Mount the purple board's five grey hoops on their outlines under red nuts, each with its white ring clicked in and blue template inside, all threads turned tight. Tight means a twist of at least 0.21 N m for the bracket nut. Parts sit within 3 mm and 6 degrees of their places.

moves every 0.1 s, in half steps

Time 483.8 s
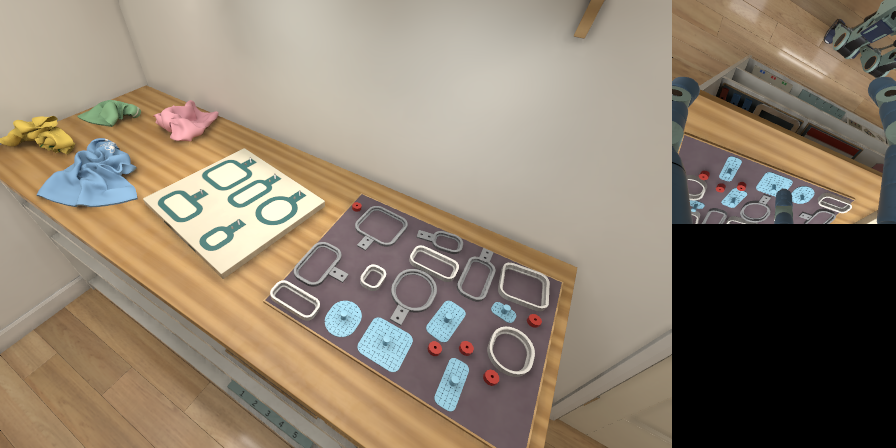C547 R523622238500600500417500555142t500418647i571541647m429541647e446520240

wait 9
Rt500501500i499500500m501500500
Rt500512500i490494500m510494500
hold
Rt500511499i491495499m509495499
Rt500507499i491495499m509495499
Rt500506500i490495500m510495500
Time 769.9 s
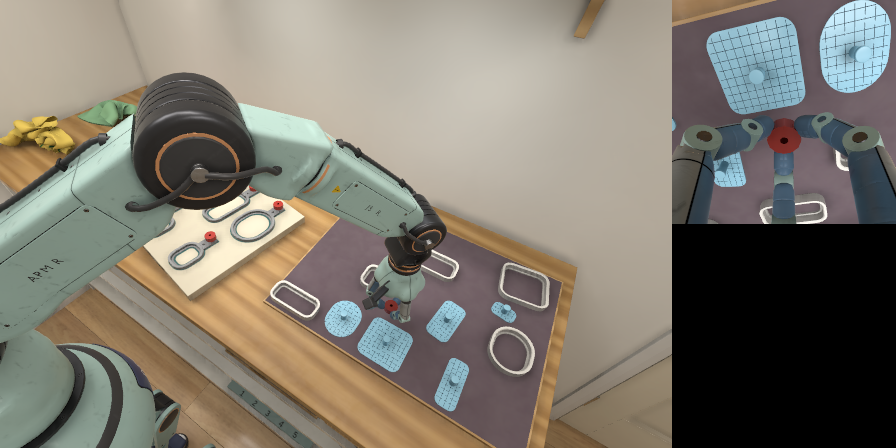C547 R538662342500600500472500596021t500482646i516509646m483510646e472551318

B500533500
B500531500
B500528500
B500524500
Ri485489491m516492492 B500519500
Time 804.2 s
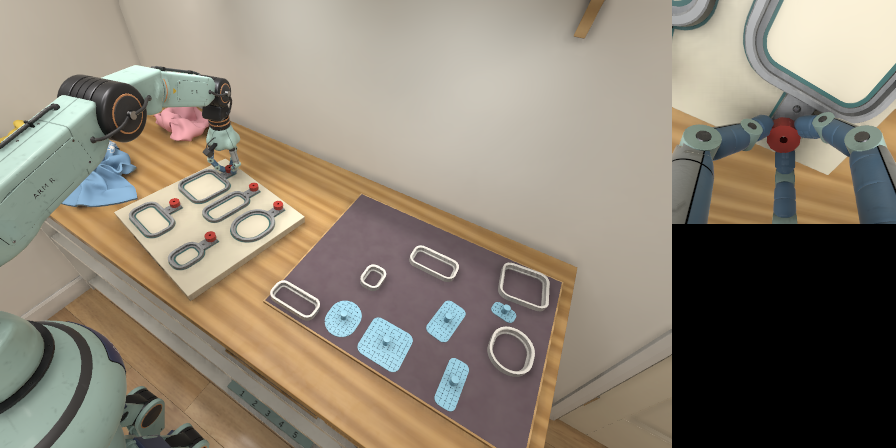C547 R426672467499600501434499575020t500481646i516510645m485510646e405582387

R499500498500614500500
R499500498500612500500
R499500498498612501500
R497500499498614501500i483488490m518485488
R497500499500612500500
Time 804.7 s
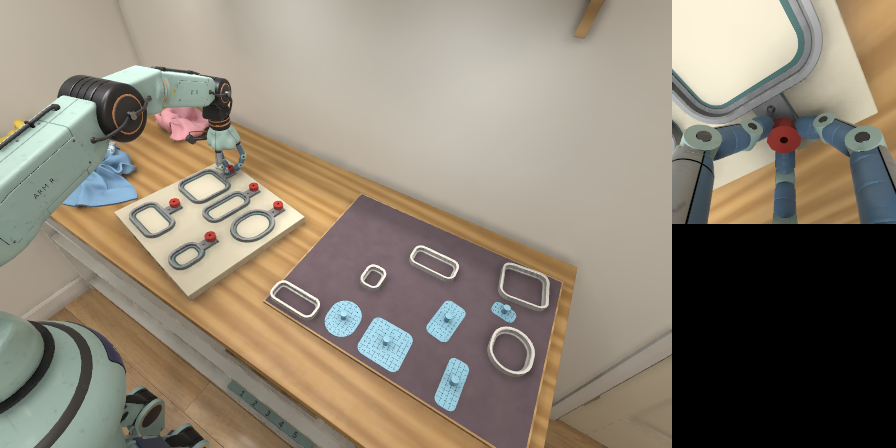C547 R426672467500600500535500594020t500482646i516510645m485510646e405582387

R497500499500608500500
R497500499501574502500
R497500499501530502500
hold
hold
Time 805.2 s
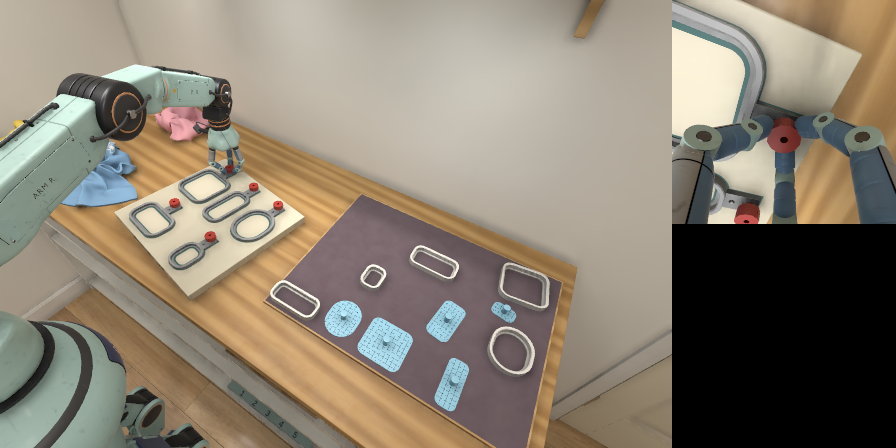C547 R426672467499600501579500562020t500482646i516510645m485510646e405581387

R498500501500512500500
R498500501500526500500
R497500499500532500500
R497500499500532500500
R498500501498530501500i483488490m517484488
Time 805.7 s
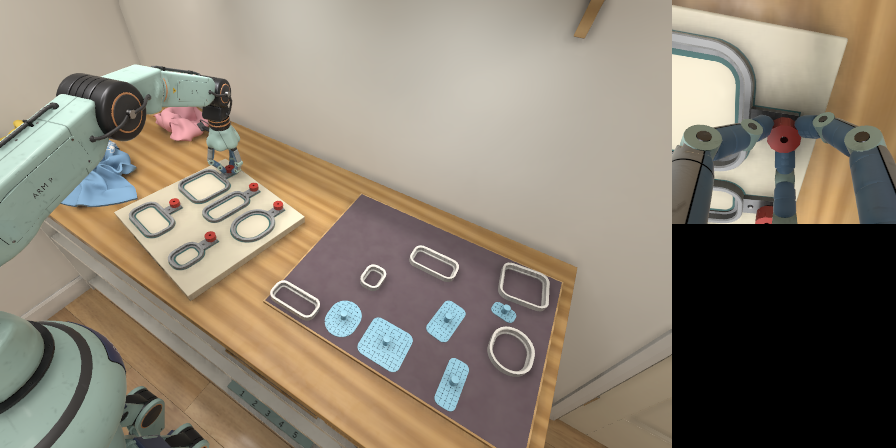C547 R426672467500600501590500543020t500482646i516510645m485510646e405581387

R498500501498530501500
R497500499500532500500
R498500501500532500500
R498500501500530500500
R498498501500530500500
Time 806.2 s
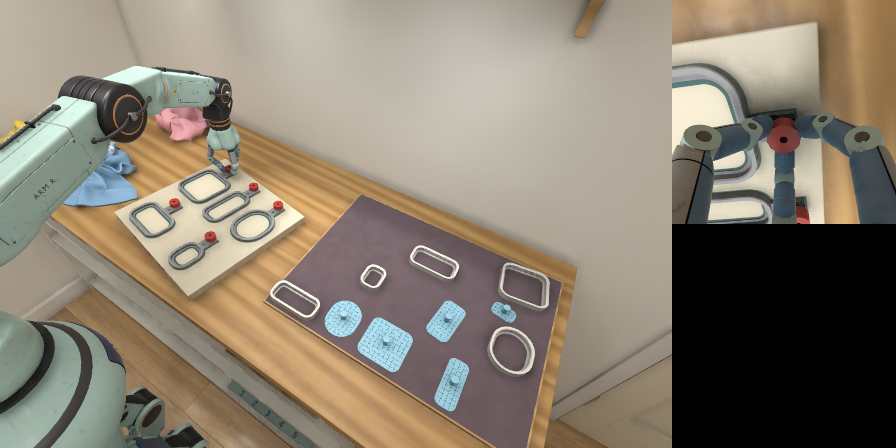C547 R426672467499600500599501514020t500482646i516510645m485509646e405582387

R498498501500532500500
R498500501500532500500
R498500501500532500500t500517491i484487490m517484488
R498498501500532500500
R498498501500532500500
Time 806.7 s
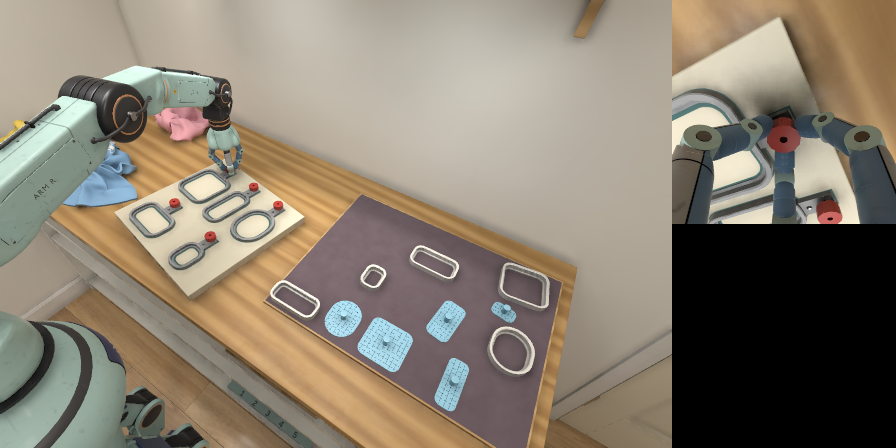C547 R426672467499600500599501483020t500481646i516509645m485509646e405582387

R498500501500530500500
R498500501502530499500
R498498501500532500500
R498498501500532500500
R498500501500532500500
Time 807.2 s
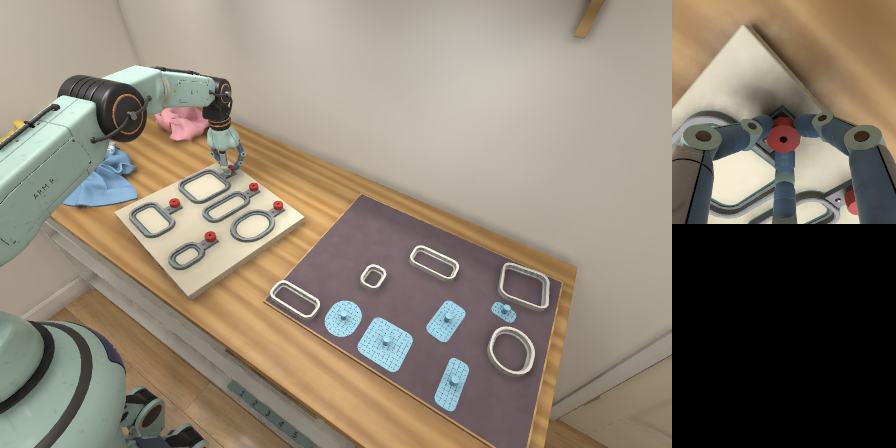C547 R426672467499600500589501455020t500481646i516509645m485509646e405582387

R498500501500532500500i484489490m516483488
R498498501500532500500
R499498503500532500500
R499500503500532500500
R499498503500532500500
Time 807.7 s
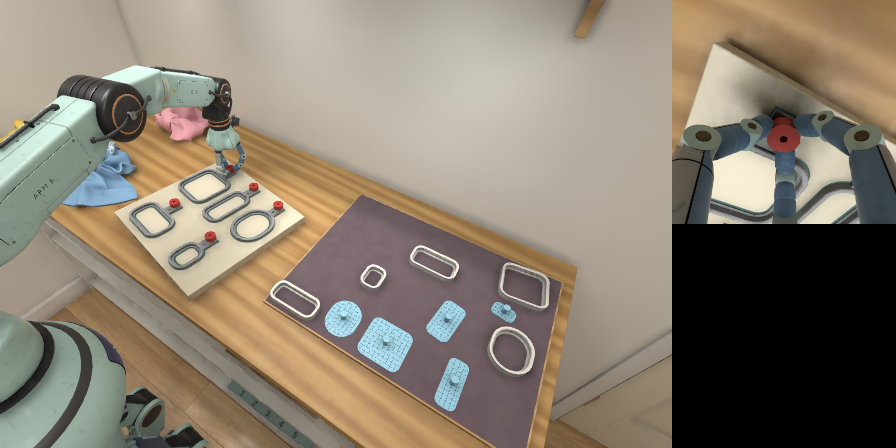C547 R426672467499600500572500430020t500481646i517508645m485510646e405582387

R499498503500532500500
R499500503500532500500i482491490m515482488
R499498503502530499500
R499498503502520499500m514481488
hold
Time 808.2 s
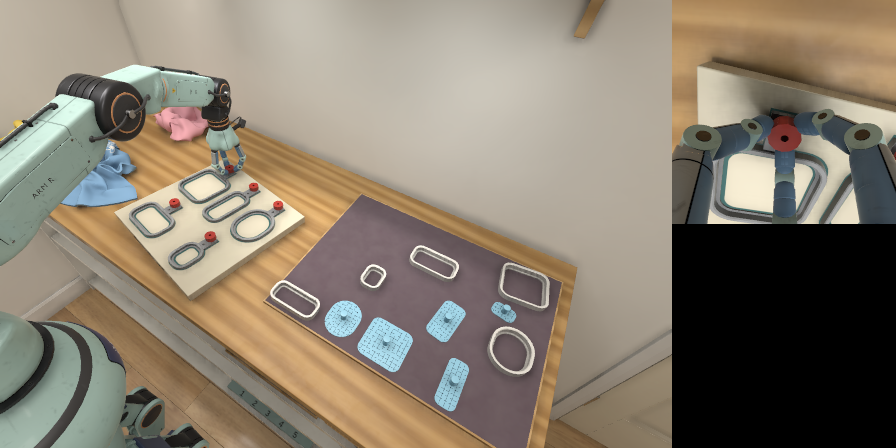C547 R425672467500600500551501414020t500482646i518508646m485505645e404582387

Ri480491489m515487489
Ri479490489m516491491
R503498501501502502500
R503498501501510502500
R503498501500520500500m516492491
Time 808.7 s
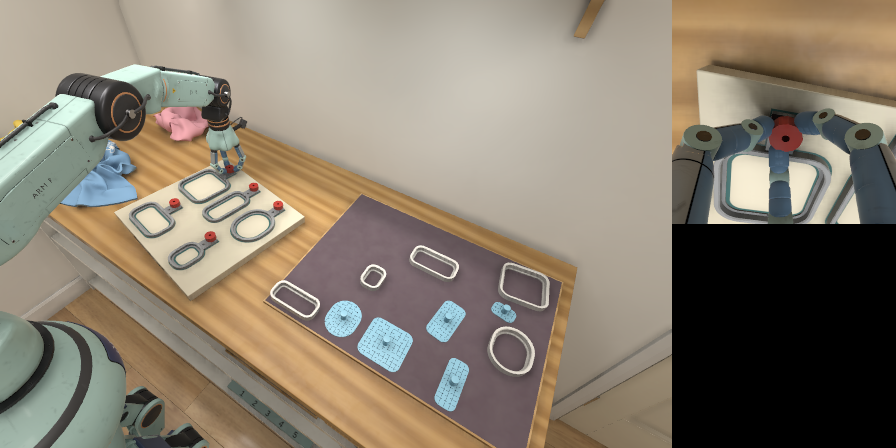C547 R425672467499600501546501411020t500482646i519507646m485504645e404581387

R504498502500524500500
R504500502500526500500
R504500502500526500500i478492489m516491491
R503500501500526500500
R504500499500526500500i477494489
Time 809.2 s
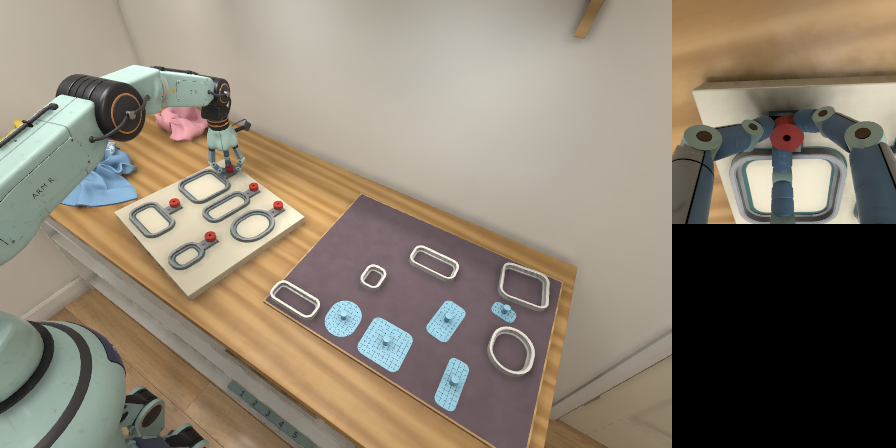C547 R425672467499600500524501403020t500483646i520506646m486506645e404582387

R504500499500524500500
R506500501500516500500
Ri475495488m515490491
hold
hold
R506500498500512500500i475496488
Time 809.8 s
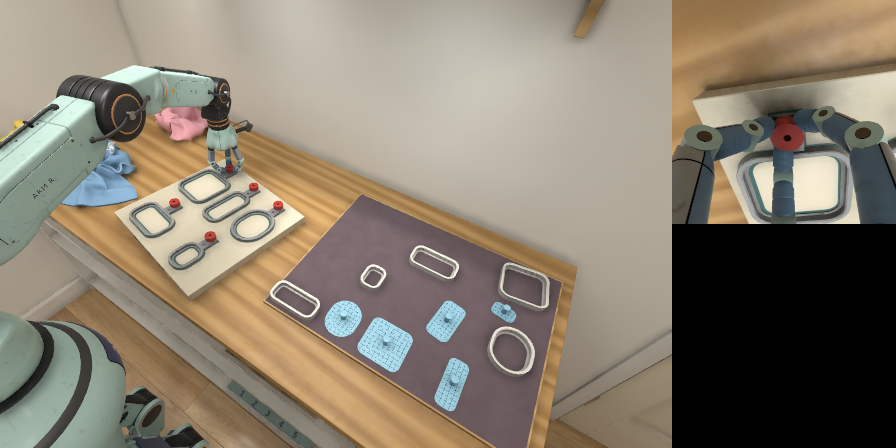C547 R425672467499600500516500401020t500483645i520506646m486507645e404582387

R506500498500524500500
R506500498500528500500
R506500498500524500500i474497488
R506500498500516500500
Rt501515492i473498487
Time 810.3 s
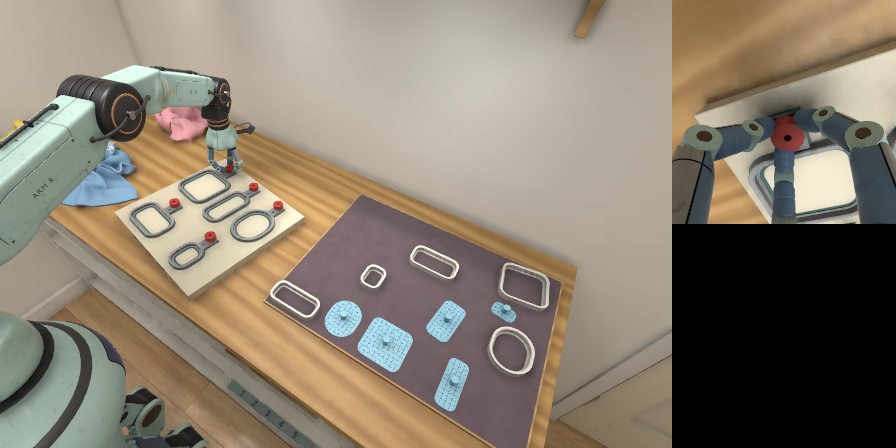C547 R425672467499600501497501400020t500483645i521506646m486508645e404582387

R502500499500498500500
hold
Rt501515492i473499487m515488490
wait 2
Rt501510495i480499492m511491494
Rt500503499i494500499m503497499
Rt500499500i501501500m499501500
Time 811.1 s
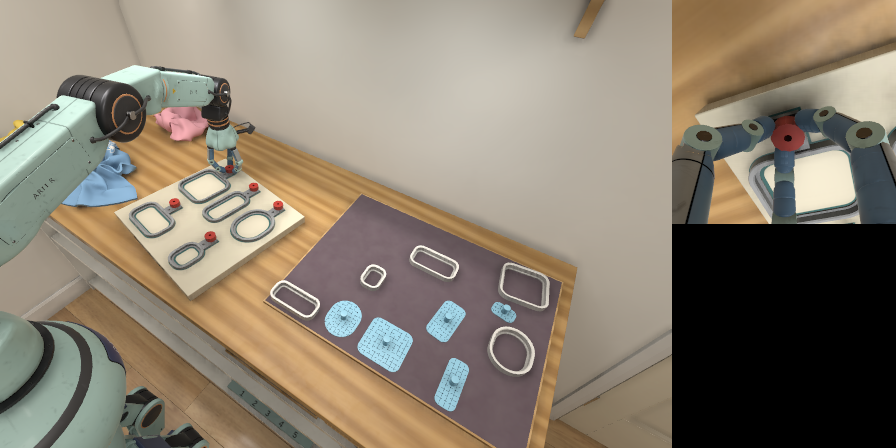C547 R425672467499600501498501400022t500482646i521507646m486509646e404582387

Rt500497500i503502500m497502500
Rt500495500i504504500m494503500
Rt500493500i504506500m492504500
Rt500493500i500504500
Rt500496500
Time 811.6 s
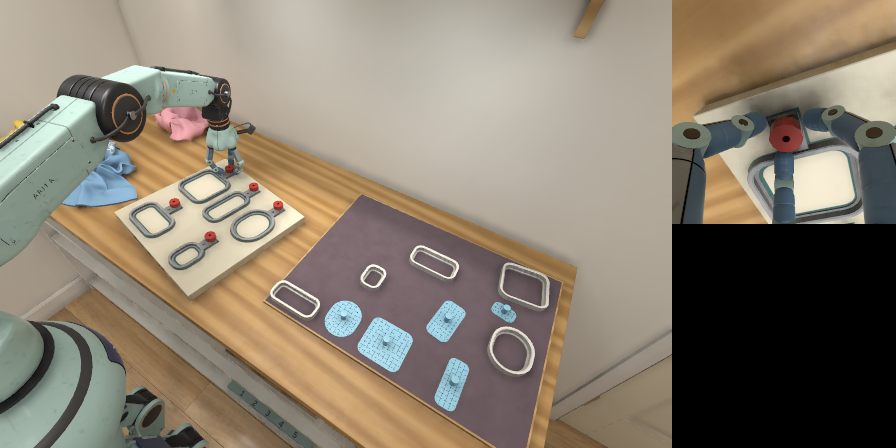C547 R425672467499600501498501400037t500474646i525512646m478513646e404582387

R498496501t500499501m499501501
R498480501
R500464500
R500458500i499501500
R500460500
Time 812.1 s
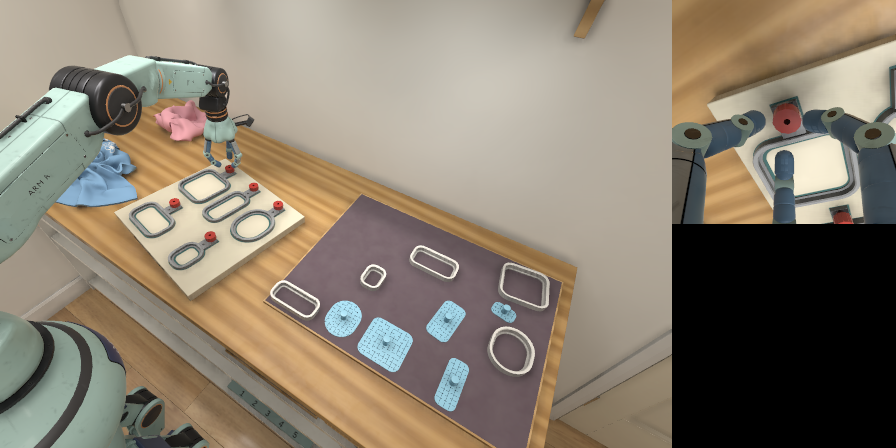C547 R425664467499600501498501400037t500474647i523513646m477514647e404578387

R500478500
hold
R500500500
hold
Rt500499500i501500501m499500500
Rt500490503i508504503m492504503
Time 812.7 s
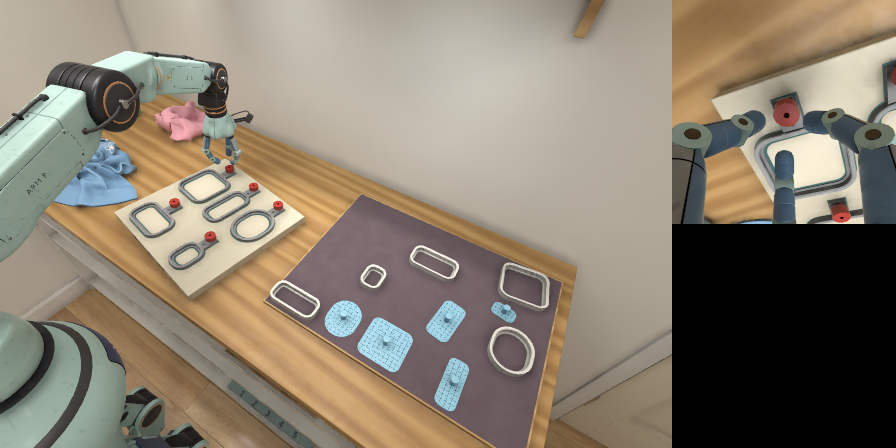C547 R425662467499600501498501400037t500474647i523514646m477514647e404576386

Rt500473505i524513505m476514505
Rt500455502i539522502m461522502
Rt500456497i540523497m460523497
Rt500472495i528516495
Rt500486496
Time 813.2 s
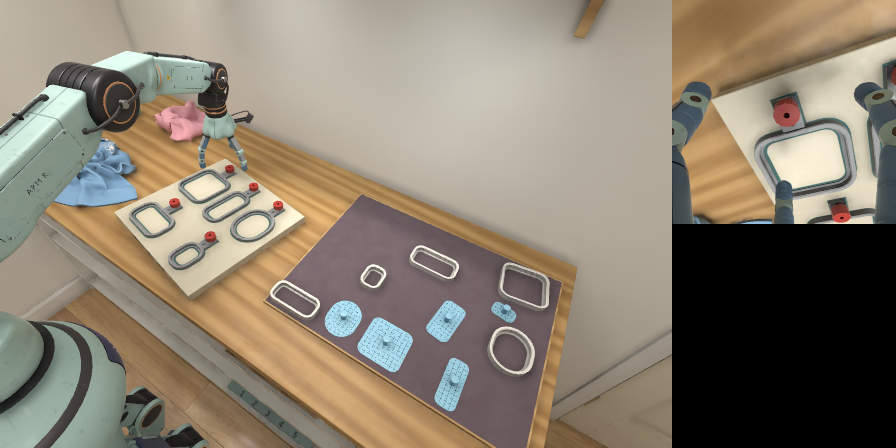C547 R425662467499600501498501400136t500423648i566538648m434538649e404576386

Rm495503498
hold
hold
R507490488500494500500t500507501i494497500m505497500
R515482475500484500500t500513500i490494500m510494500
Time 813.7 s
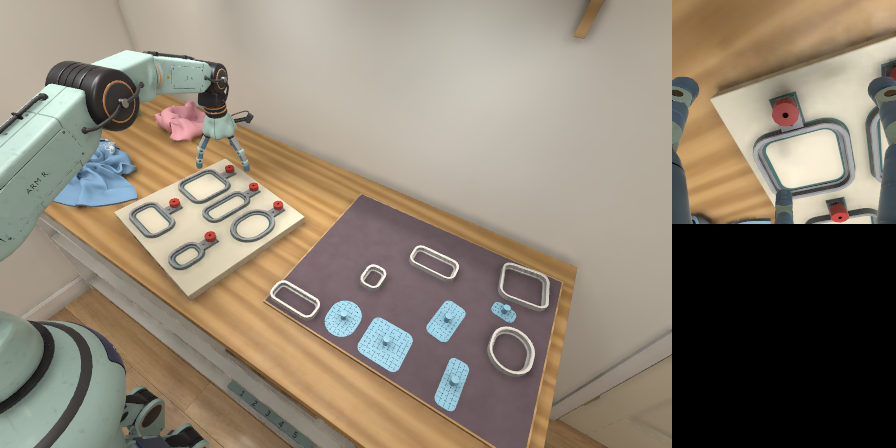C547 R425661466499600501499501400142t500419647i570540647m431540647e404575386

R520484462502476499500i490495500
R525490452502472499500t500509499i491495499m509495499
R529492447500468500500t500506499i491495499m509495499
R530494444500464500500t500505500i491494500m509495500
R532496440502462499500t500505500i490494500m510494500
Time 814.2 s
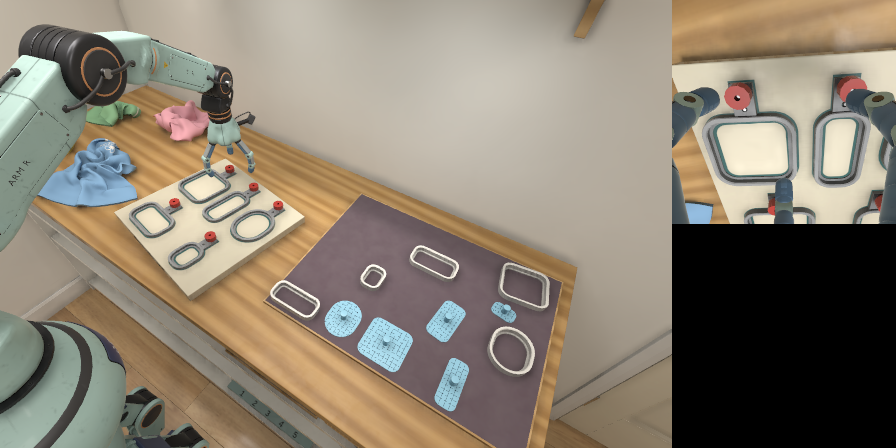C547 R432659453499600502527502404110t500435646i554531646m446531647e408559378

R536496435501462497500t500507500i489494500m511494500
R536498432499460498500t500508500i490494500m510494500
R536498432499458498500t500508500i490494499m510494500
R536500435501458497500t500508500i490494495m510494495
R536500435501460497500t500508500i489494491m510494492
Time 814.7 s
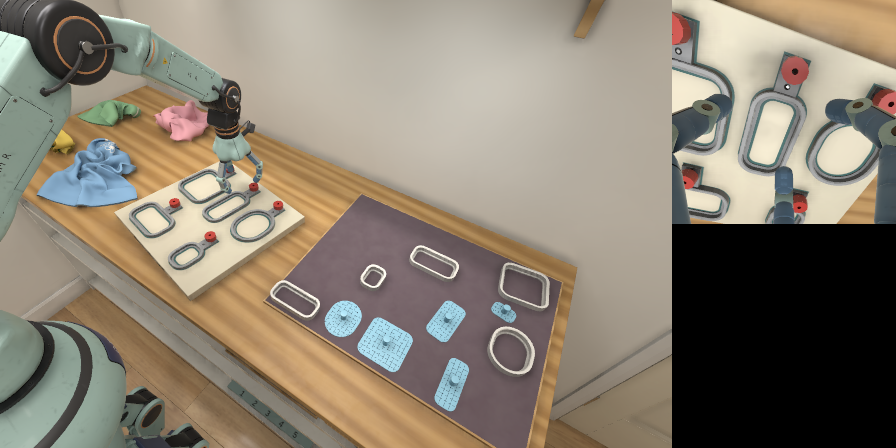C547 R442658435501600503562502421080t500446647i539522645m461522646e412546369

R536500432499460498500t500509500i488493487m512493487
R536498432499458498500t500511496i490494491m510494490
R536498435499460498500t500512492i491495494m510495493
R536500435499460498500t500512489i491495498m509495498
R536500435501460497500t500512489i495497499m505497499
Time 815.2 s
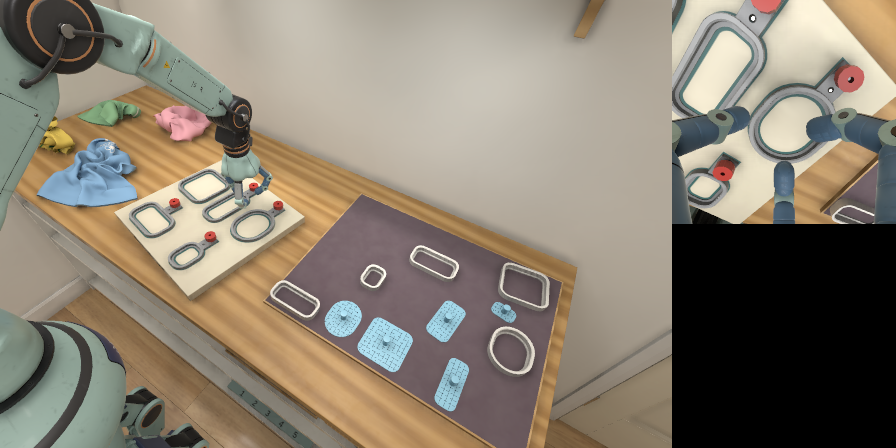C547 R452658416501600504587501451044t500463639i523513633m477514633e417538359

R534500433501458497500t500510493i495498500m504497500
R534500433499458498500t500508497i497498500m504498500
R536500435499460498500t500506499
R536500435501460497500t500505500i498499500m502499500
R537498434501460497500t500504500
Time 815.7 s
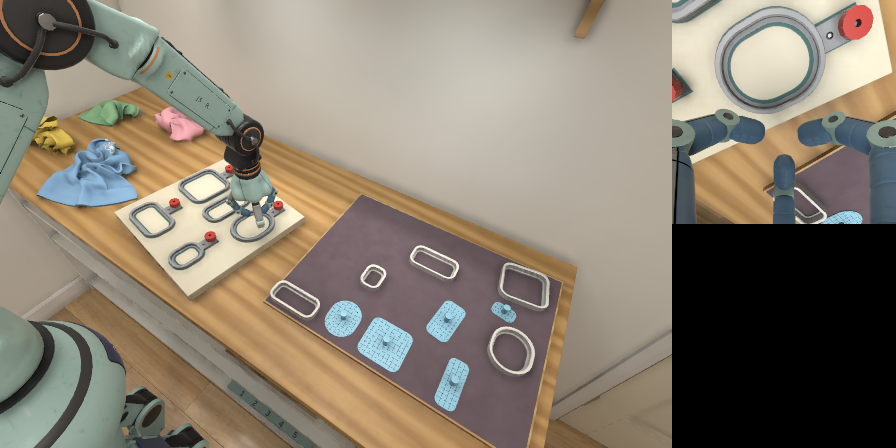C547 R461658398502600505599499488028t500475632i518510633m482510633e422533350

R536498432498458497500t500503499i498499499m502499499
R536500435498458497500t500505497i494497496m506496496
R534500436499460496500t500502499i497498498m503498498
R534500433499460496500t500505498i493496496m507496496
R534500433498460497500t500500502i503502502m496502502
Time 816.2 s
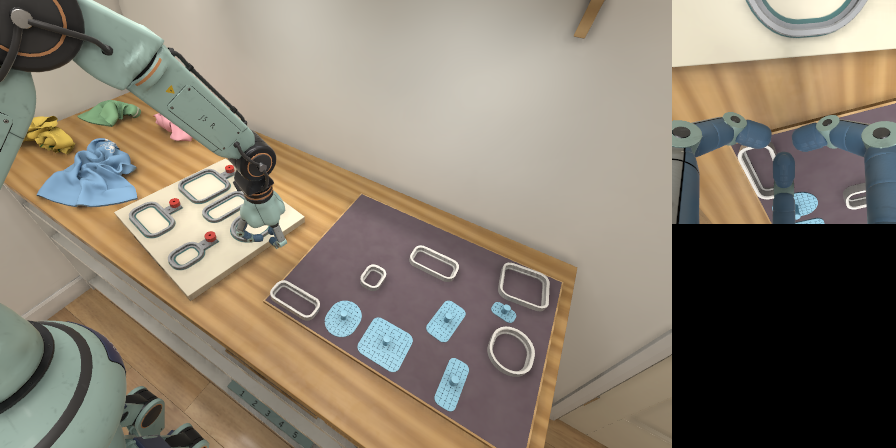C547 R471658379503600506596495527017t500481631i513508630m487508630e426530341

R537500434499458498500i504502503
R536500435501458497500m495503503
R536502435499460496500
R534506433497460495500
R534512436498460497500
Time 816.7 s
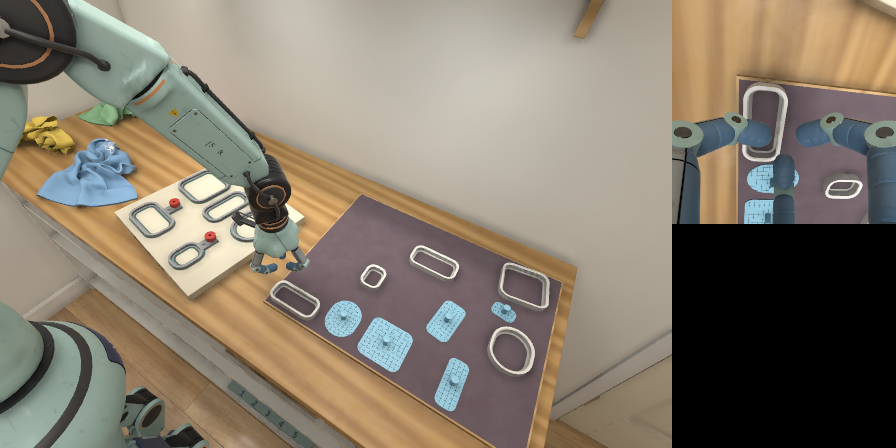C547 R481659361504600507578493562023t500480633i517510633m483510632e432528332

R531518443498464497500
R527522448499468496500
R521526457501474497500
R518530466499480498500
R513530477499486498500
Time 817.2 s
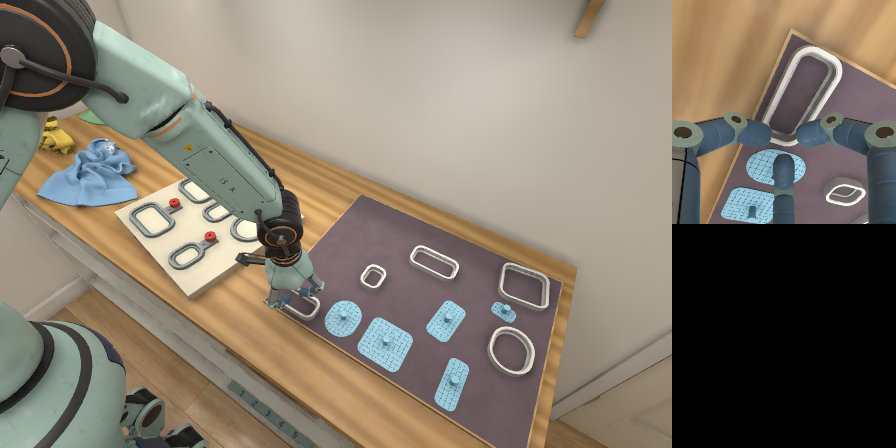C547 R488665348504600508558491581023t500480633i517510633m483510632e439532327

R507526486499492498500
R503520493499496498500
R501518497
hold
hold
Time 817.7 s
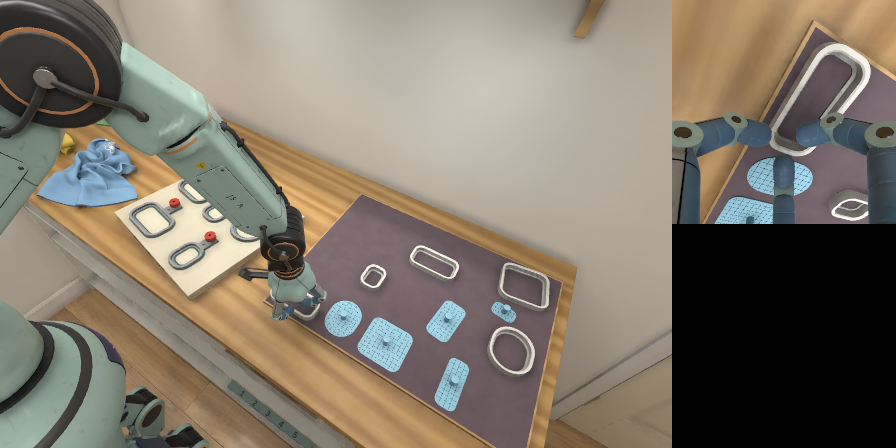C547 R489671346505600507554491583023t500480633i517510633m483510632e442535327

R500500500
R500500500500498500500
hold
hold
R501514504
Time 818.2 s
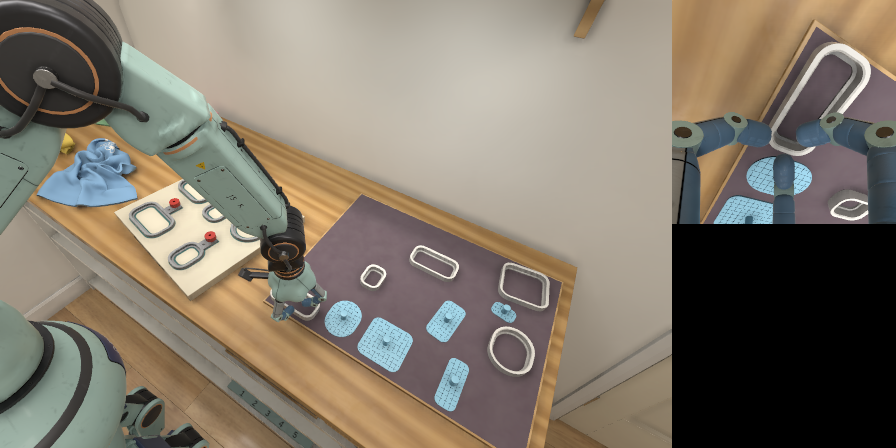C547 R489671346505600508554491584023t500480633i517510633m483510632e442535327

R502530506500498500500
R502538506
R501536502
R499528498
R499516498
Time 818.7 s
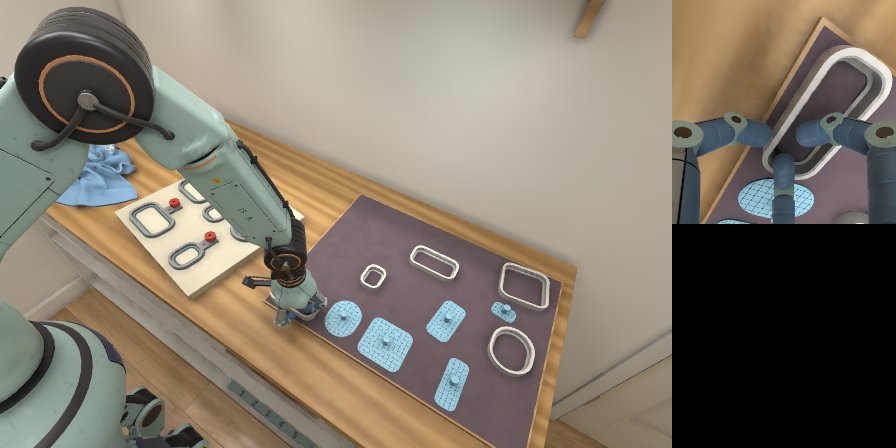C547 R489679347504600508553491584023t500480633i517510633m483510632e447541329

R500508500
hold
hold
Rt500506500i496498500m504498501
hold
Ri495497500
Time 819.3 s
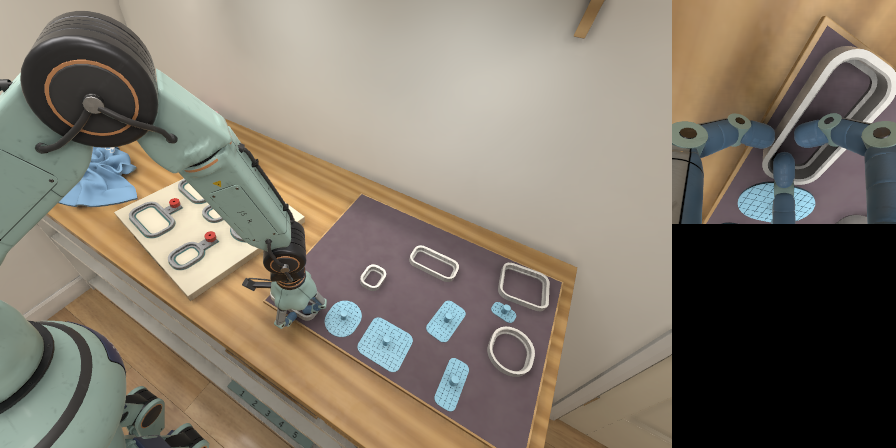C547 R489680347505600508553491584017t500484633i515509633m485509633e447542329

Rt500504500i495497500m505497500
Rt500499500i495497500m505497499
Ri495497500m505497499
Ri495497499m505497499
Ri495497500m504497500
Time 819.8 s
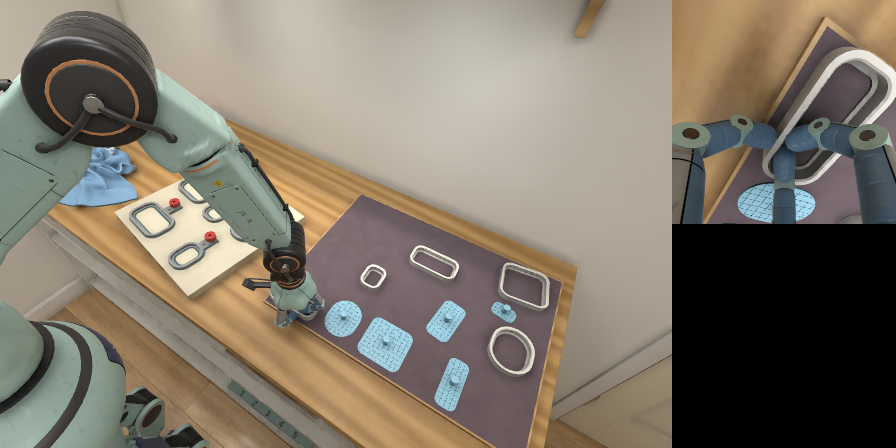C547 R489680347505600508553491584008t500484633i508505633m490506633e447542329

Ri495497500m504497500
Ri499499500m504497500
Rt500504498i496497496m504498497
Rt500511493i487492487m513493488
Rt500517488i479488478m520489479
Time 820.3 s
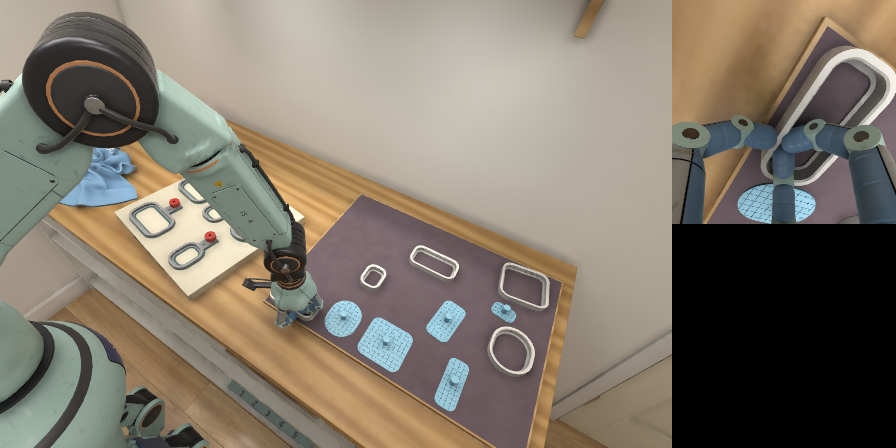C547 R489680347504600508553491584003t500485632i506503633m494503632e448542329

Rt500518487i477487476m522488477
Rt500518487
hold
hold
R500484500
R500464500
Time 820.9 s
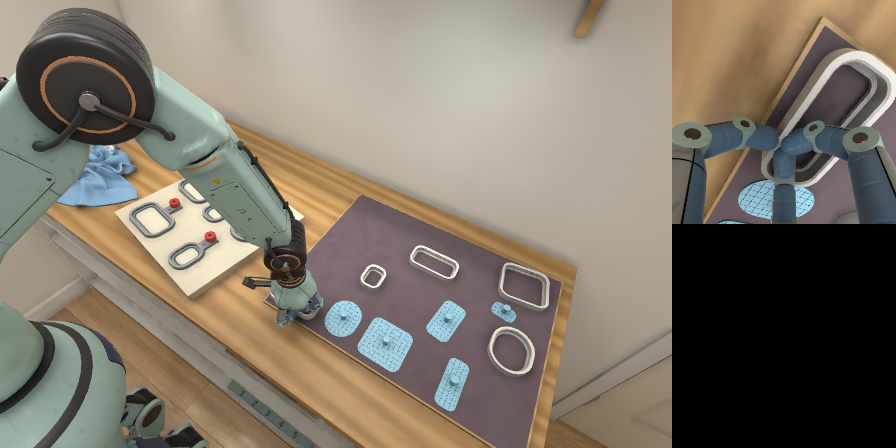C547 R489678347505600508553491584001t500487632i505504632m494504632e447541329

R499436503500498500500
R501416512500496500500
R501418545498484501500m521487478
R496436580498470501500
R479464604497460502500
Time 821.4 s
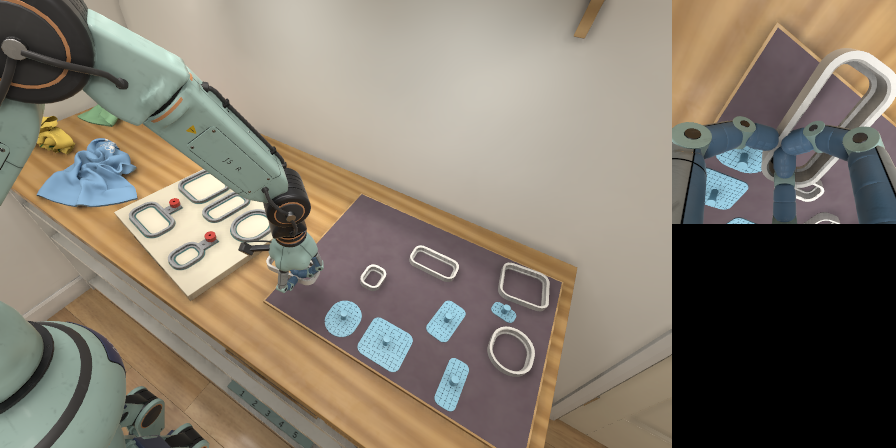C547 R488659359503600507539492592002t500486632i505504632m494504632e436531329

R461488613497452502500
R444500613498448501500
R433502608500446500500
R427500603501446502500
R423500600499448503500
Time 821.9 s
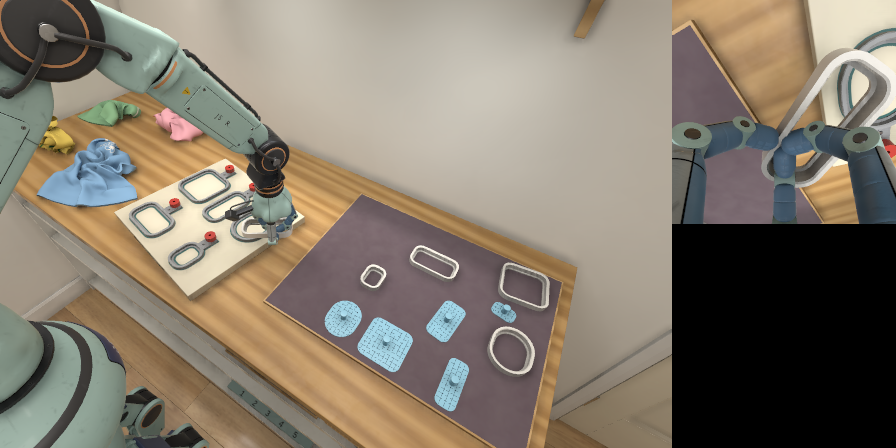C547 R471658389499600505490495599002t500486632i505504632m494504632e429533344

R422500599501448502500
R419502598502446503500
R419502598502448503500
R420504595502448503500
R421510594502450503500
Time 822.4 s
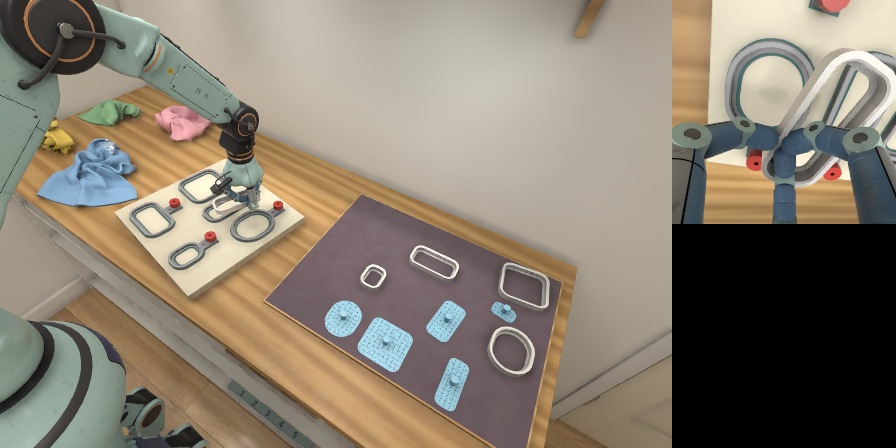C547 R449659416495600504443494582002t500486632i505504632m494504632e419538358

R426522591502452503500
R446544566502464503500
R468558539504480502500
R487552513503492501500
R497536502
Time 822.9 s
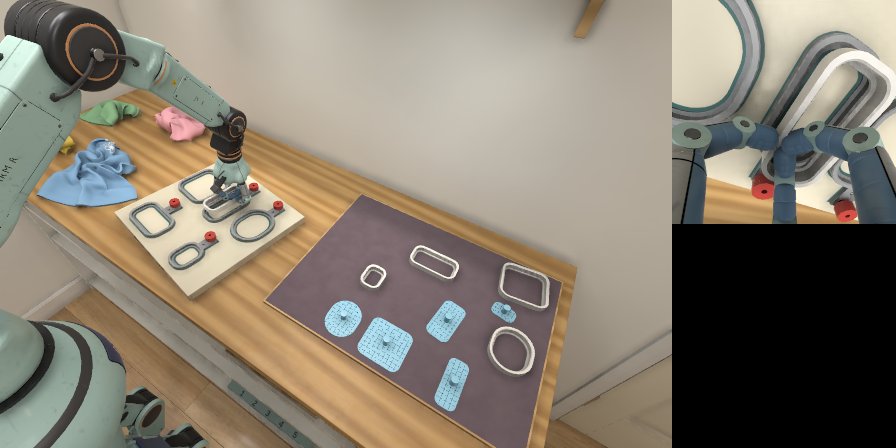C547 R439671428493600504426492567002t500486632i505504632m494504632e415549369

R500518500
hold
hold
hold
R499502498
hold
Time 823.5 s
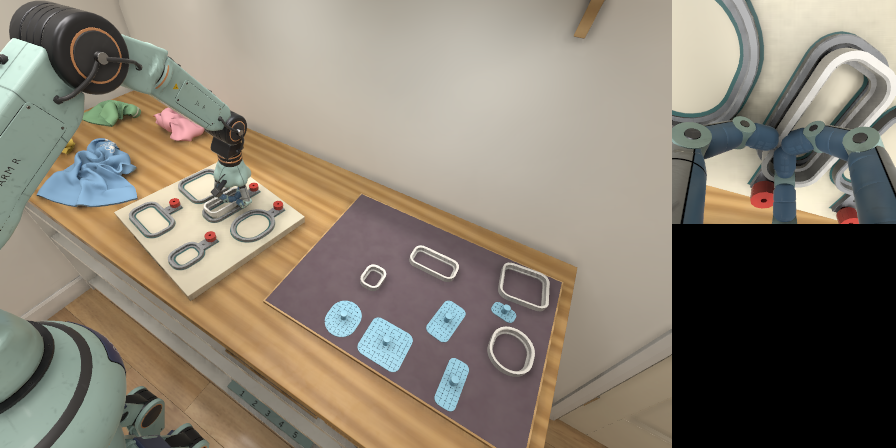C547 R439672428493600504426492567002t500486632i505504632m494504632e416550370

R498500501
R498500501
R500508500
R500514500
R500514500
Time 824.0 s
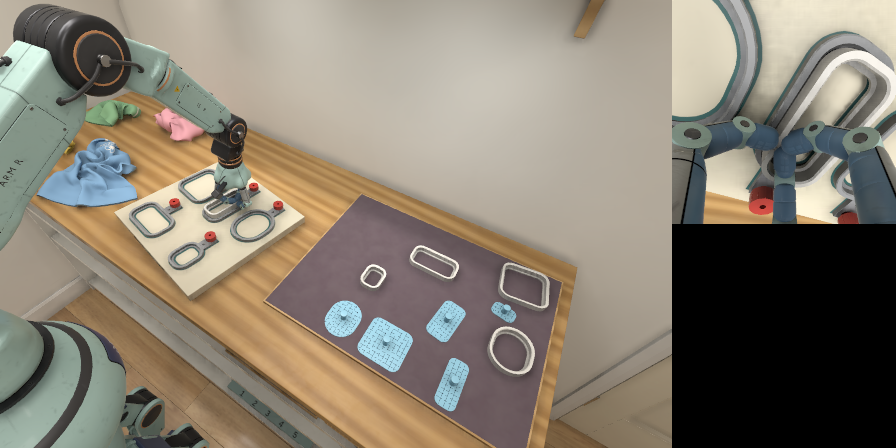C547 R439674429493600504426492567002t500486632i505504632m494504632e416552371

R500510500
hold
hold
R500502500t500514490i483489483m517490484
Rt500505497i493496495m506496495
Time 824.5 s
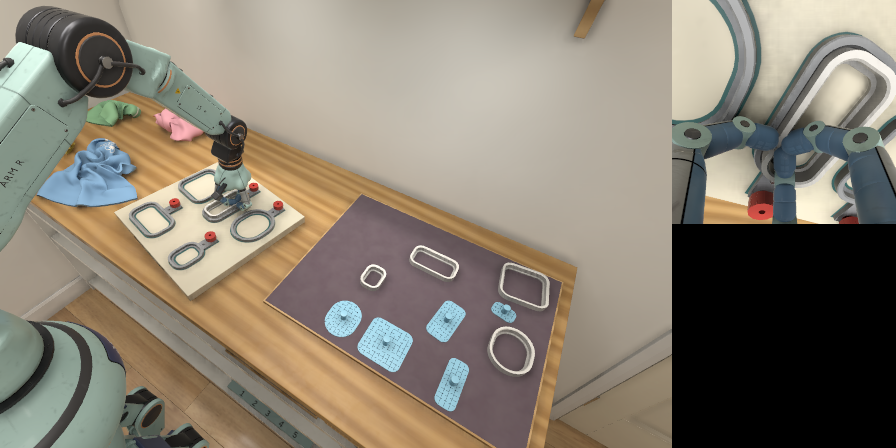C547 R439675429493600504426492567002t500486632i505504632m494504632e416552371

Rt500499500i501500500m499500500
Rt500497500i503502500m497502500
Rt500494500i504503500m496503500
Rt500489501i511506500m490505500
Rt500489501
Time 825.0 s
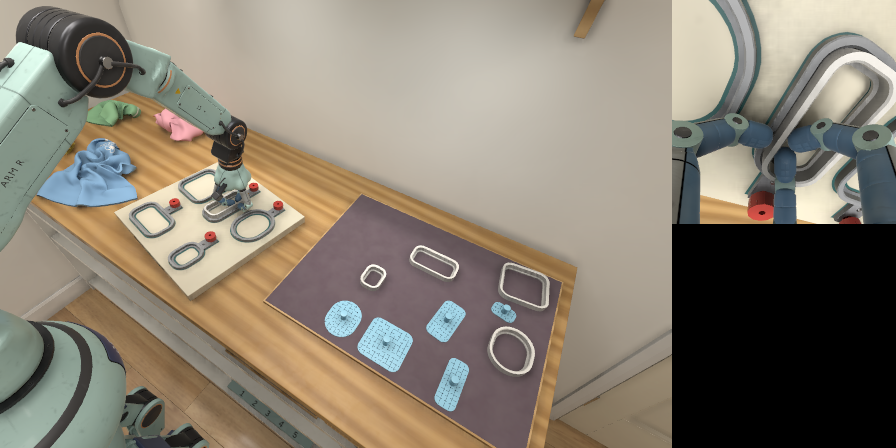C547 R439675428493600504426492567016t500479632i512508633m489508632e416552371

Rt500491501i508503500m491504501
Rt500500501m492503501
Rt500505500m492503502
R501502502t500506500m493502502
hold
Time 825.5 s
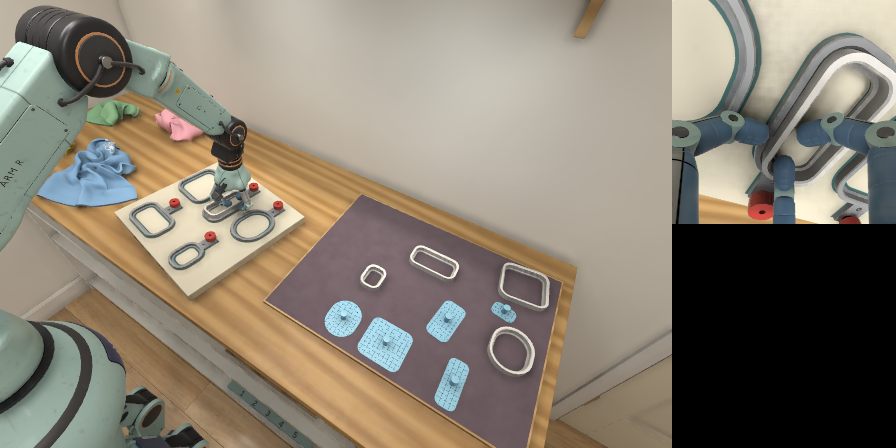C547 R439675428493600504426492567025t500479633i517510633m482511632e416552371

R501500502
R501490502t500501500m496501502
R501478502t500494500i506503500m490504502
R496476501t500487501i512507501m489506501
R486480500499500498500m493505501
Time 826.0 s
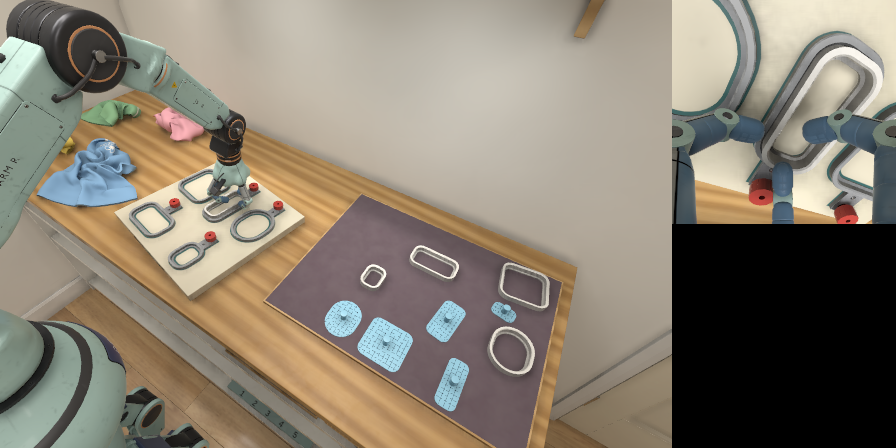C547 R438671429493600504426492567043t500471634i524514633m472515634e415550370

R470488501496500493500i507504501
R458496502493500490500m500501500
R463504503496500491500
R475508502498500494500
R488506501
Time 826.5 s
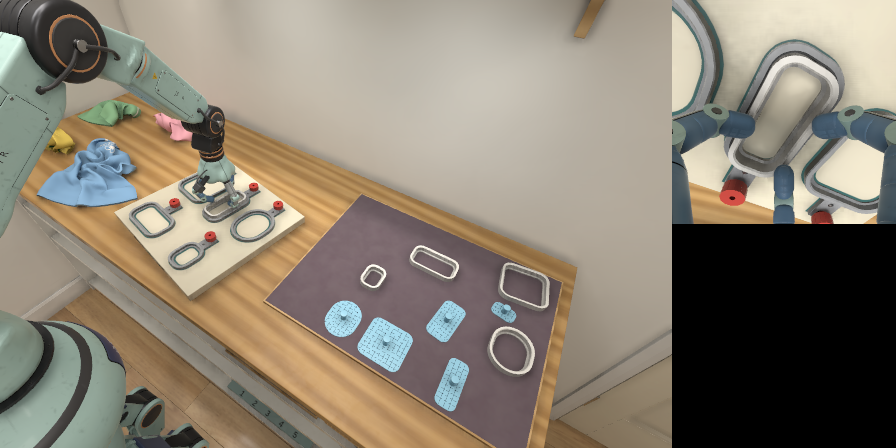C547 R430671429500600501426499567050t500467634i528516634m471517634e409548371

hold
hold
R500508500
R500516500
R500520500
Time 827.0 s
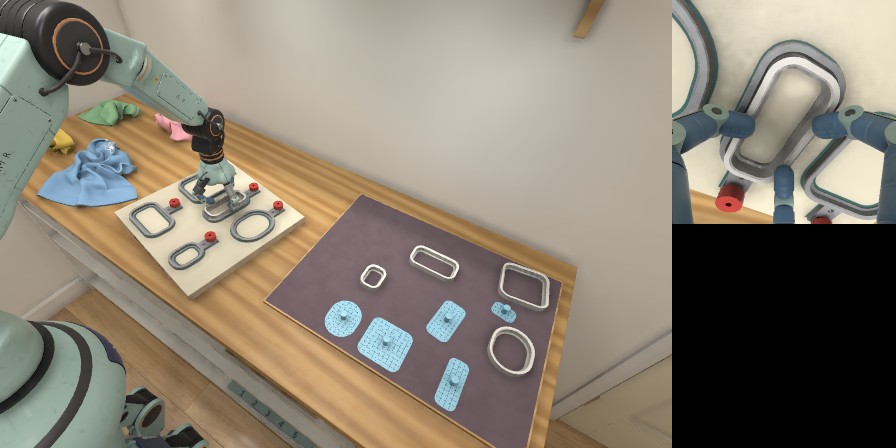C547 R430673429500600501426499567050t500467634i529516633m471517633e409549372

R499522498
R499528498m500500501
R499532498t500500502i500500502
R499532498
Rt500500503m500500503
Rt500500504i500501504
hold
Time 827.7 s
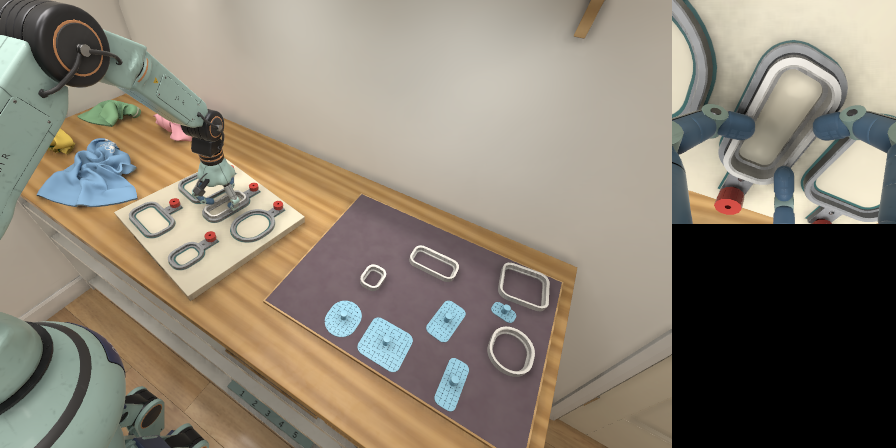C547 R430673429500600501426499567050t500467632i529517632m471517632e409549373

R500530500t500500504i501501505m500500504
R500520500t500500504
R500506500498500501500t500506501i494497502m506496501
R500482500t500512499i490494500m511494499
R500460500m510494498
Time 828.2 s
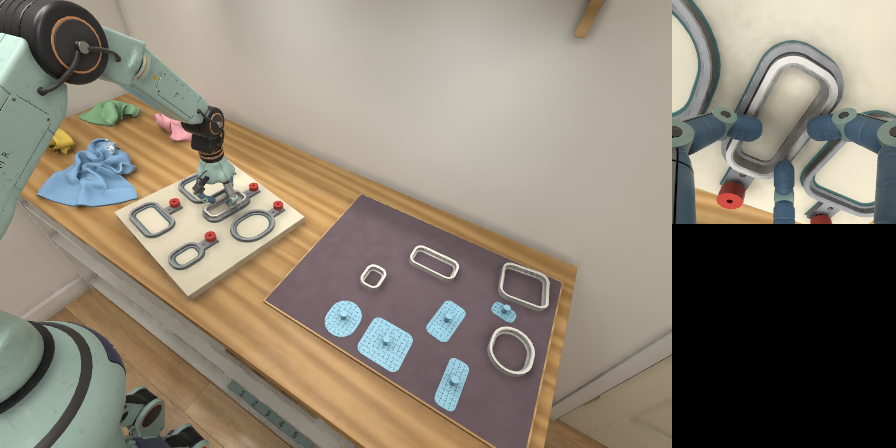C547 R430670429500600500426500567035t500475634i522513634m478513634e409548372

R500452500t500508498i494496498
R499464498t500504498i495497497m505497497
R500482500t500510494i486492490m513492491
Rt500502498i495497497m505497497
Rt500507496i489494493m510494494
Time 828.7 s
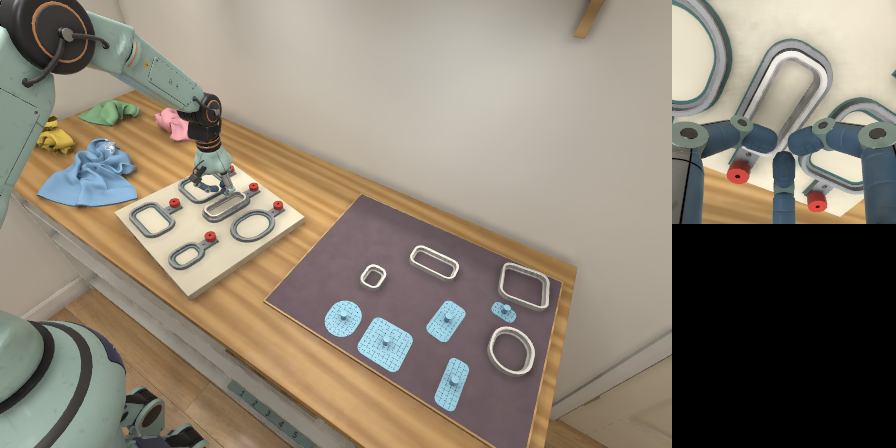C547 R430664429500600501426499567011t500485629i511506628m489506628e408543369

Rt500495504i507504505m494504505
Ri507504505
Rt500494504 B500499500
B500496500
B500492500
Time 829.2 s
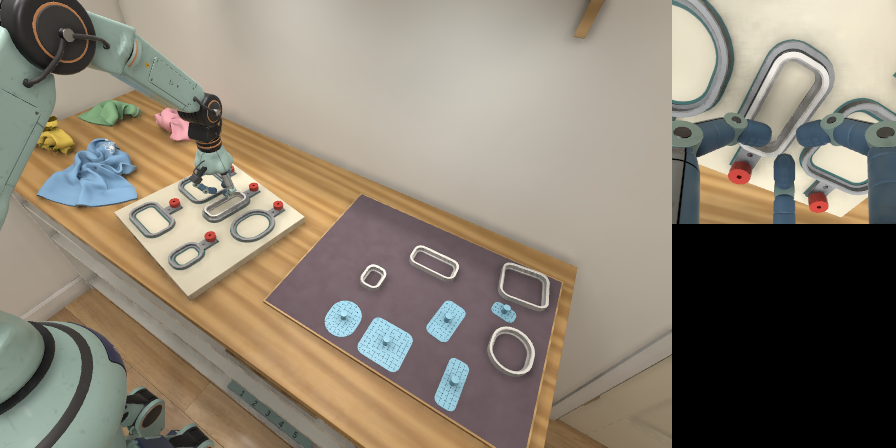C547 R430664429500600501426500567023t500480633i517510632m483510632e408544368

B500489500
B500487500
B500484500
B500481500
B500479500
